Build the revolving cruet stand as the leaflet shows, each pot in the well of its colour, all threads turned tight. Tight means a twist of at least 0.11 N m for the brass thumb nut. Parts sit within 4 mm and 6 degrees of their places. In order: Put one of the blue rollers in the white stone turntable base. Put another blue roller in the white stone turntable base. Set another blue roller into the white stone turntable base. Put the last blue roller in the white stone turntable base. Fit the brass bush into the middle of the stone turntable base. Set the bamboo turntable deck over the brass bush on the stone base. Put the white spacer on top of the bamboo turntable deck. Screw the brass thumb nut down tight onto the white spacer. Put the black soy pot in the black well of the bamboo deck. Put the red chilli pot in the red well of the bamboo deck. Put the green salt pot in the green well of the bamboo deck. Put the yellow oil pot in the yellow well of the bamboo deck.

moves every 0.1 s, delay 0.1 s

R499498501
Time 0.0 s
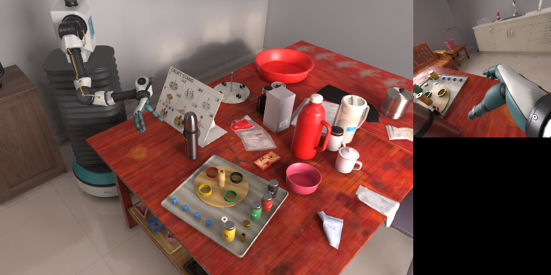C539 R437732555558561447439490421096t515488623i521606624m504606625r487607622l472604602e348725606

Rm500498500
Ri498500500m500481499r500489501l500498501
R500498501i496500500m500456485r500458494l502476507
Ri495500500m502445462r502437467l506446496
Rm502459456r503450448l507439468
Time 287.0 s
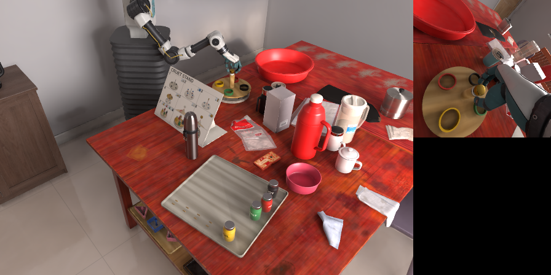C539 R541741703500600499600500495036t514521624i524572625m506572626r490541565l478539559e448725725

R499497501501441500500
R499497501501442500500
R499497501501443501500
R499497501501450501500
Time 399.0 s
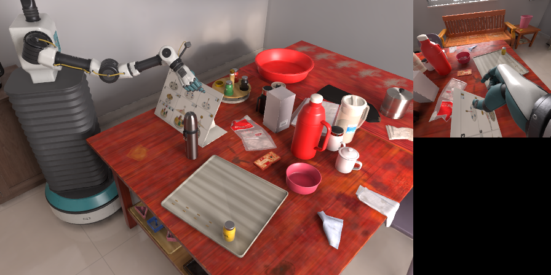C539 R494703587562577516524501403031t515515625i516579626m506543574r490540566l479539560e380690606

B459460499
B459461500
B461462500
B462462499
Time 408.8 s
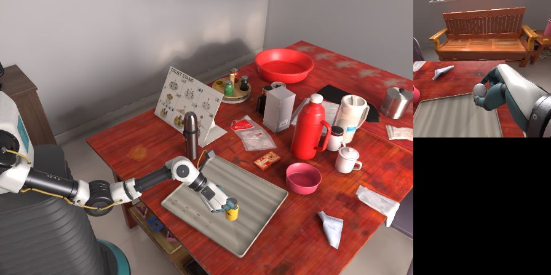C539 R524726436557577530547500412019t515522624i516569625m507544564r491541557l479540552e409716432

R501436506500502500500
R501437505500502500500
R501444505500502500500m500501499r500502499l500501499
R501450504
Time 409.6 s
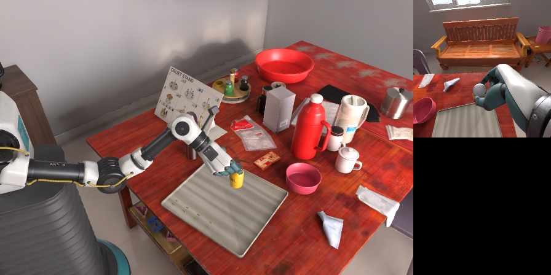C539 R526686439558577528543500410020t515522624i516569625m507545563r490543556l478542551e421695439

R498498501
hold
hold
hold
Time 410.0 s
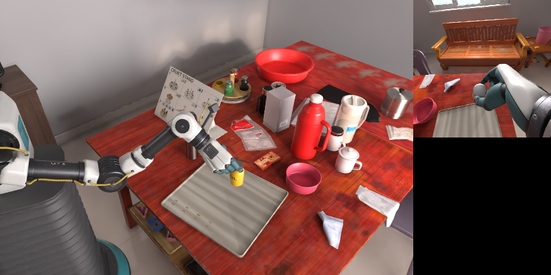C539 R526686439558577528543500410020t515522624i516569625m507545563r490543556l478542551e421695439

hold
R498498501
hold
hold
hold
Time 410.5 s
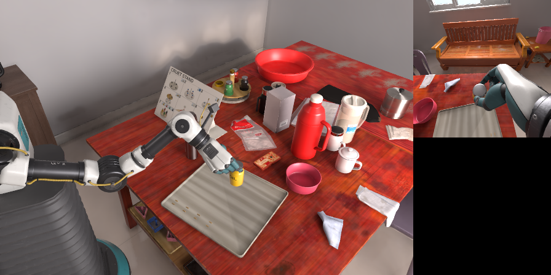C539 R526686439558577528543500410020t515522624i516569625m507545563r490543556l478542551e421695439

B500501500
B499505500
B497511500
B495517499
Rt504520495i502481495 B493523499
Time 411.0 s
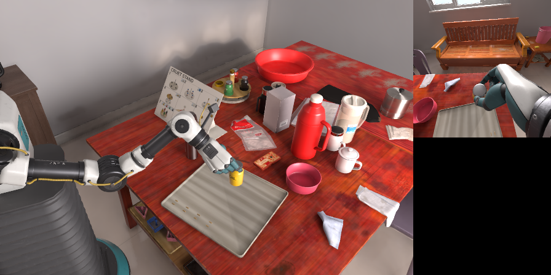C539 R525686440558577528543501410020t515522624i516569625m507545563r490543556l478542551e420695441

B492529499
B491534499
B489539498
B488544498
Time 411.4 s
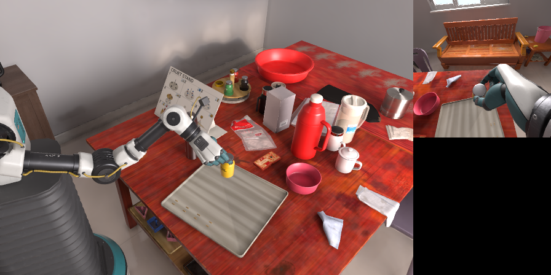C539 R518686450558577528542500409020t517522624i515569625m507545563r490543556l478542551e413695450

B487548498
Rt501520495 B486552498
B485555498
B484559498
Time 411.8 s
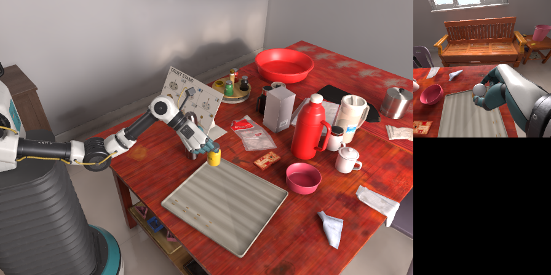C539 R504686467558577527542500409020t517522624i515569625m507545563r490543556l478542551e397695470

B483561498
B482563498
B482565498
B482565498
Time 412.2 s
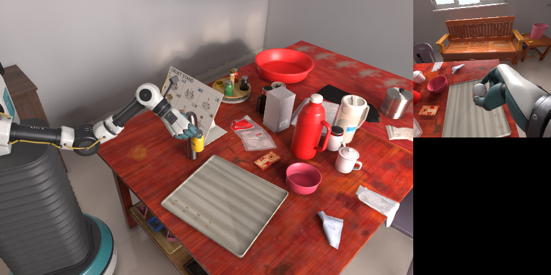C539 R490686484558577527541500409020t516522624i515569625m507545563r490543556l478542551e385695486

B482566497
Rt500520495i503480494 B482565497
B483565497
B483564498
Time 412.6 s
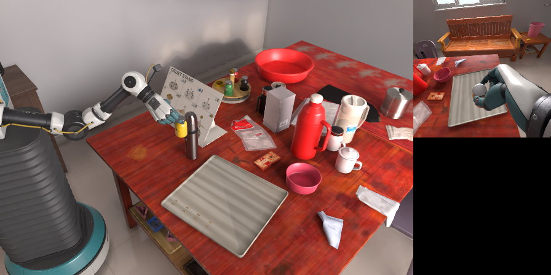C539 R473686506559577526541500409020t516522624i515569625m507545563r490543556l478542551e369695508

B483563498
B483560498
B484557498
B485554498
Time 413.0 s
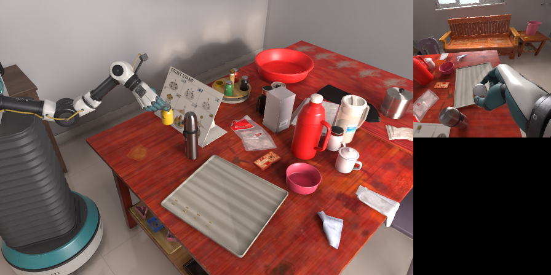C539 R458686526559577526540500408020t515523624i515569625m507545563r490543556l478542551e353695529

B487549498
B488546498
B489541498
B490536499
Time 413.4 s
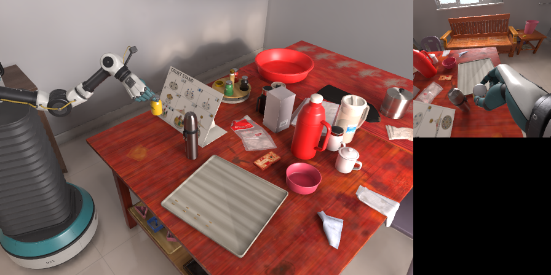C539 R445686543559577526539500408020t515523624i515569625m507545563r490543556l478542551e341695547

B491531499
B493526499
B494520499
B496514500
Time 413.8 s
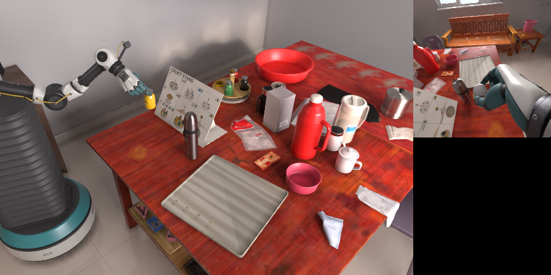C539 R437686554559577525539500408020t515523624i515569625m507545563r490543556l478542551e333695558

B498508500
hold
hold
hold
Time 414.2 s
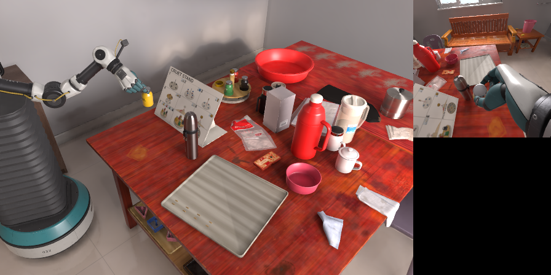C539 R435686557559577525539500408020t515523624i515569625m507545563r490543556l478542551e330695561

hold
hold
hold
hold
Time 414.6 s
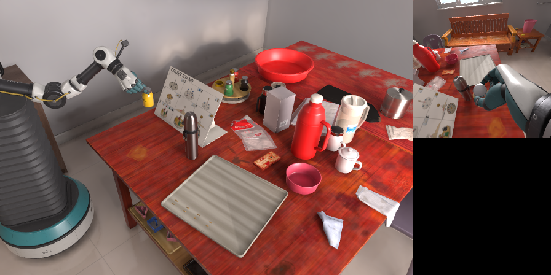C539 R435686557559577525539500408020t515523624i515569625m507545563r490543556l478542551e330695561

hold
hold
B502501500
B505502501
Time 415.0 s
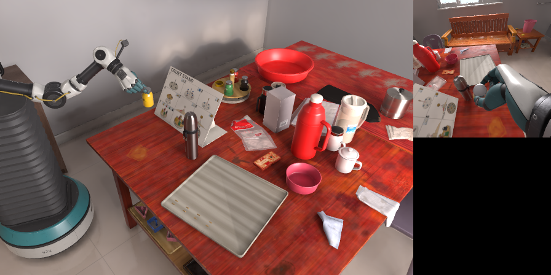C539 R435686557559577525539500408020t515523624i515569625m507545563r490543556l478542551e330695561

B509505502
B513507504
B518510505
B522512506
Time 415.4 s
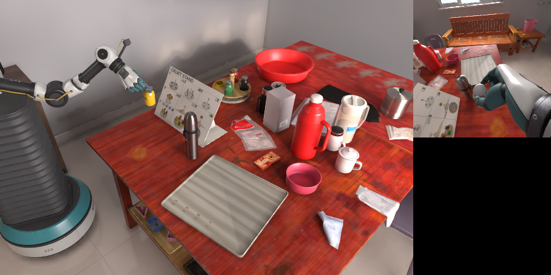C539 R437686560559577526540500408020t515523624i515569625m507545563r490543556l478542551e333695564

B526514506
B529516507
B532518508
B535519509
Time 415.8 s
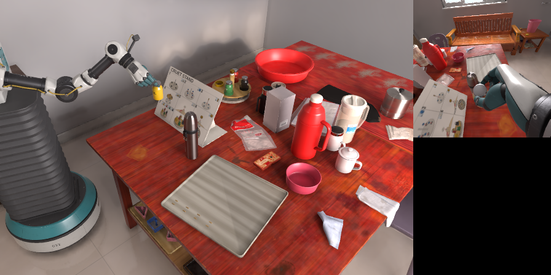C539 R446686573559576527541500409020t515523624i515569625m507545563r490543556l478542551e341695575

B539521510
B541523511
B543524512
B546525512
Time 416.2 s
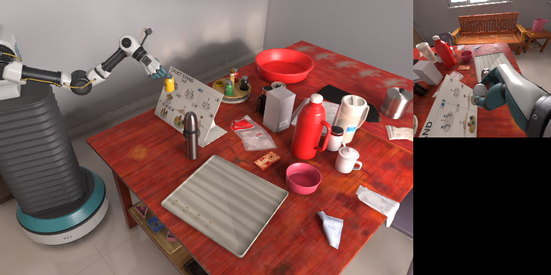C539 R459686595558577529544500410020t515523624i515569625m507545563r490543556l478542551e356695596

B547526512
B549527512
B550528513
B551528513
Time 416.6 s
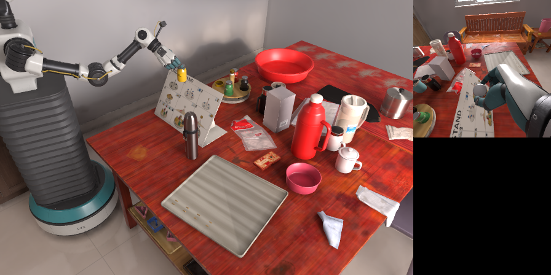C539 R473686619557577531547500412020t515523624i515569625m507545563r490543556l478542551e371695617

B550528513
B550528513
B550528513
B550527513
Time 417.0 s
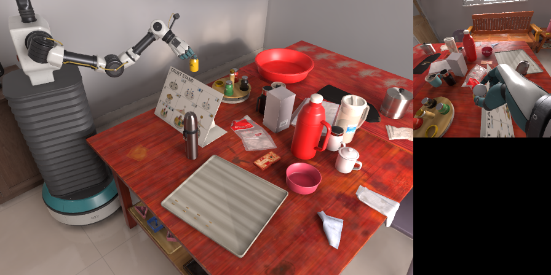C539 R486686643555577532550500414020t515523624i515569625m507545563r490543556l478542551e382695634

B549527513
B547526513
B545525512
B543524511
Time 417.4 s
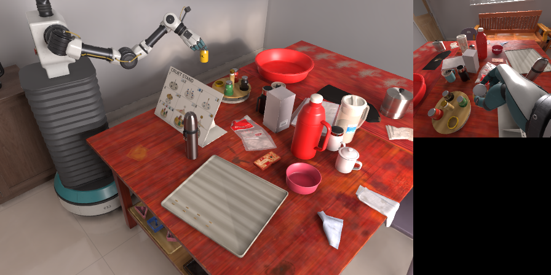C539 R499686669554577535553500415020t515523624i515569625m507545563r490543556l478542551e395695656

B541523510
B538521510
B535519509
B532517508
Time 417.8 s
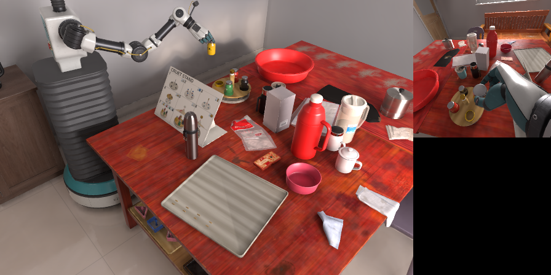C539 R509686692553577536556500417020t515523624i515569625m507545563r490543556l478542551e405695676

B528515507
B524513506
B521512506
B517509504
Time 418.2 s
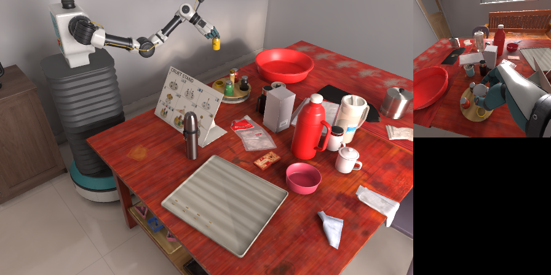C539 R516686707552577537558500418020t515523624i515569625m507545563r490543556l478542551e412695689

B513507503
B508504502
B504502501
hold
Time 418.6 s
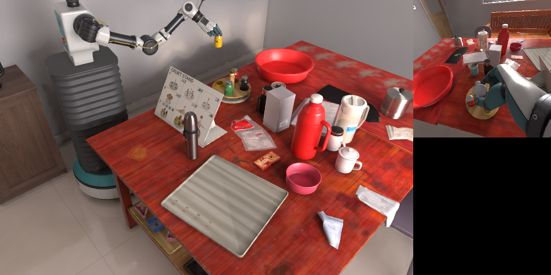C539 R519686716552577538559500419020t515523624i515569625m507545563r490543556l478542551e416696696

hold
hold
hold
R499509500
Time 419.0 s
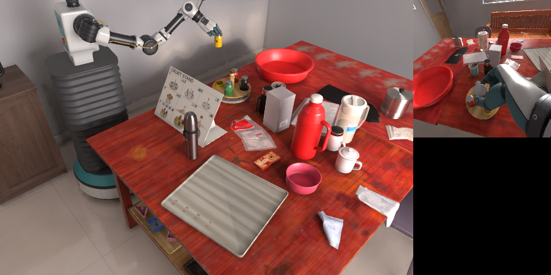C539 R519686715552576538559500419020t515523624i515569625m507545563r490543556l478542551e416695696

R499520498500501500500
R500534495500502500500
R501540494500503499500
R501548493500503500500
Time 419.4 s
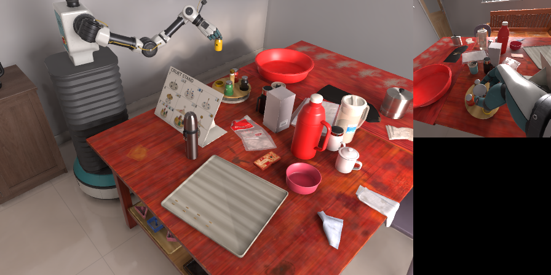C539 R519693715552577537558500418020t515523624i515569625m507545563r490543556l478542550e414699695

R501550493500503500500
R501551493500503500500
R500552494500503500500
R500552494500504500500
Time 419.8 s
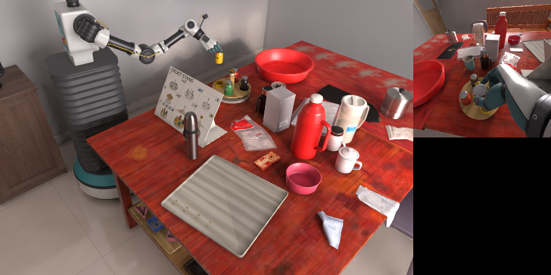C539 R520713712554577535554500416020t515523624i515569625m507545563r490543556l478542550e410708691

R501550494
R501543495500503499500
R500536495
R499527498
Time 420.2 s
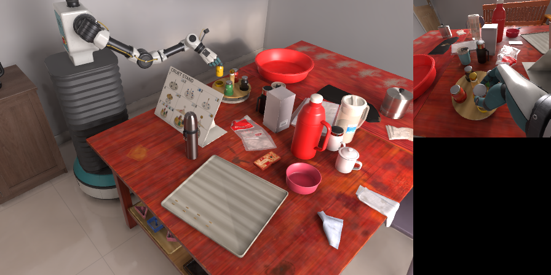C539 R521734709555577533551500414020t514523624i515569625m507545563r490543556l478542550e407713688

R498518499
R498508500500501500500
hold
hold
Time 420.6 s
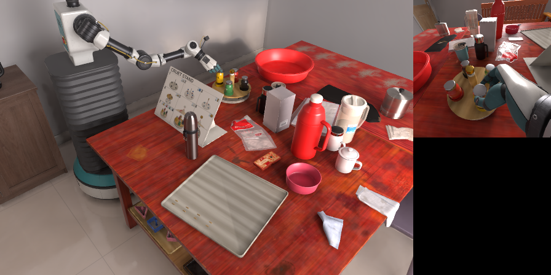C539 R521743708556576532550500413020t514523624i515569625m507545563r490543556l478542550e406715687

hold
hold
R499497500
R499496500
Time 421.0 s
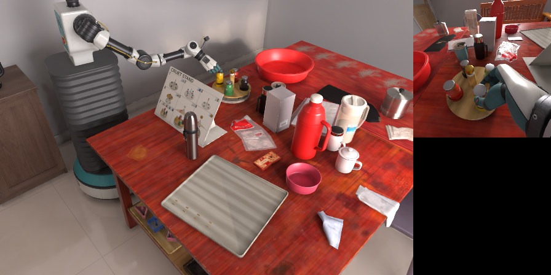C539 R521743708556577532549500413020t514523624i515569625m507545563r490543556l478542550e406714687

hold
R499497500
hold
hold
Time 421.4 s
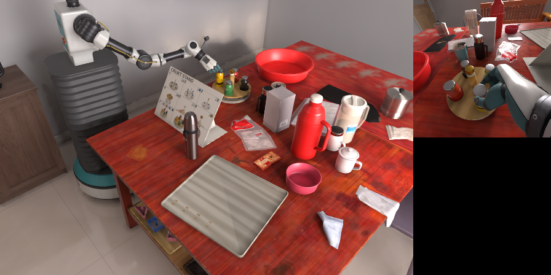C539 R522743708556577532549500413020t514523624i515569625m507545563r490543556l478542550e407714687

hold
R498501500
R498505499500499500500
R497509499
R498509499
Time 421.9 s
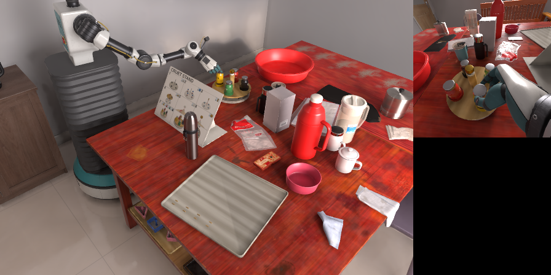C539 R522744708556577532549500413020t514523624i515569625m507545563r490543556l478542550e407715687

R498509500
R498508501
R498504501
hold
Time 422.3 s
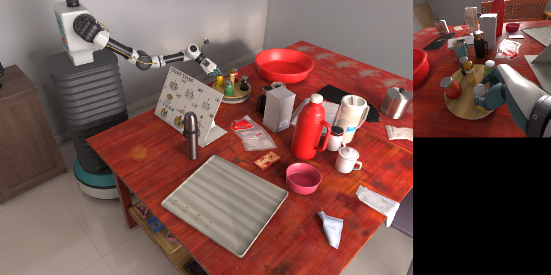C539 R521748708556577532550500413020t514523624i515569625m507545563r490543556l478542551e406715687

R499498500
hold
hold
hold
hold
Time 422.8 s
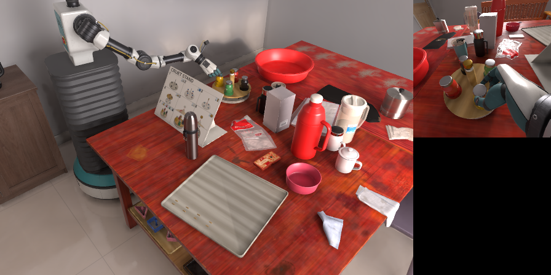C539 R521749708556577532550500413020t514523624i515569625m507545563r490543556l478542550e406715687

Rt502515496i502485496
Rt501505499i501495499
Rt500499500i500501500
Rt500497500i500503500
Rt500495500i500505500
R498496499t500489500i500512500m500499505r500498504l500498504
R493490497500501500500t500493500i500510500m500498507l500499503
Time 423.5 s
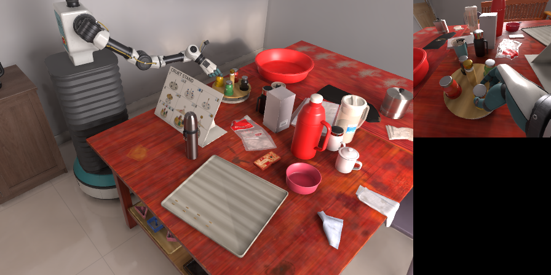C539 R521749708556577532550500413027t514518624i515574625m507545563r490543556l478542551e406715687

R485481493i500506500m500498507r500498507l501498505
R475473491m500500506r500499504l501499502
R467467489m500500505r500500504l500500502
R461463489t501500500r500500502l500500502
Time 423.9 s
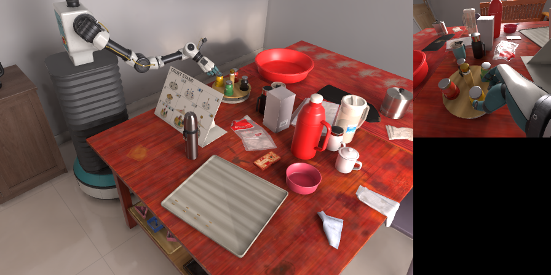C539 R517743706556577532549500413035t514512624i514582625m507543571r490541562l479540555e402720685

R458461488r500500502
R458461489r500500502l500500502
R457461489l500500502
R459462489r500499501
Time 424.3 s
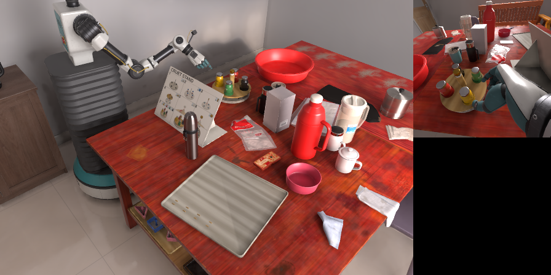C539 R501729701556576532549500413036t515512624i514582626m507543574r490541565l478540558e394727682

R461464489
R469472492l501499501
R477479495
R487488498
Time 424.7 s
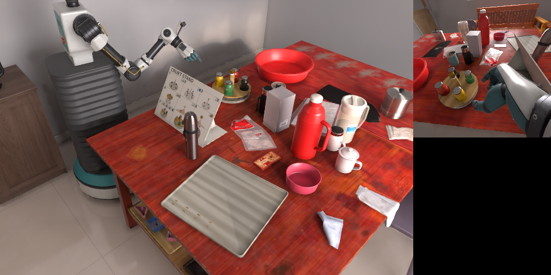C539 R487716697556576532549500413036t515512624i514582626m507543574r490540566l478539559e388730682

R495494499
hold
hold
hold
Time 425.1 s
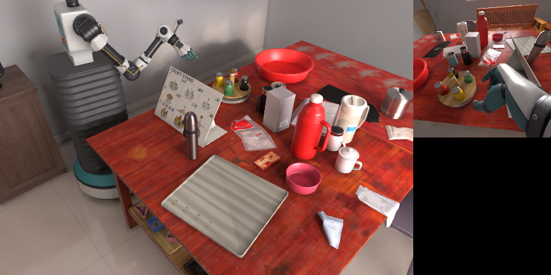C539 R484714696556577532549500413036t515512624i514582626m507543574r490540566l479539560e387730683

hold
hold
hold
hold
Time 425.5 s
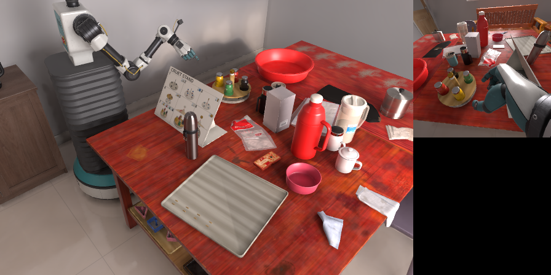C539 R484713696556577532549500413036t515512624i514582626m507543574r490540566l479539560e388730683

hold
hold
hold
hold
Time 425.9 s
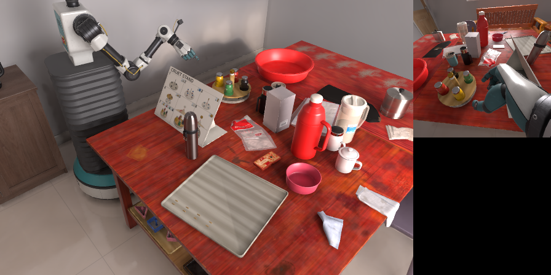C539 R484713696556577532549500413036t515512624i514582626m507543574r490540566l479539560e387730683

done
